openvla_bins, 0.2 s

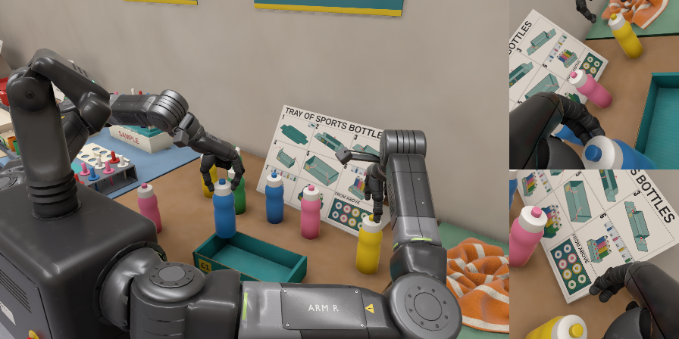R 274 83 900, 4 88 48, 12 -48 87, 73, tips 15 3 125, 23 91 126, 6 91 126, -10 41 66, -21 39 60. L -75 37 949, 4 88 48, -98 14 -17, 35, tips 15 -19 124, 24 -69 126, 6 -68 125, -10 -43 56, -22 -42 51. Base. Camera 699, -4 -88 -48

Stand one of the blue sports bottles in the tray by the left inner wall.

128 128 128 128 128 128 194 128 128 128 128 128 128 128 128 128 128 128 128 128 128 128 130 130 129 128 128 128 53 128 128 128 128 128 128 128 128 128 128 128 128 128 128 128 128 128 128
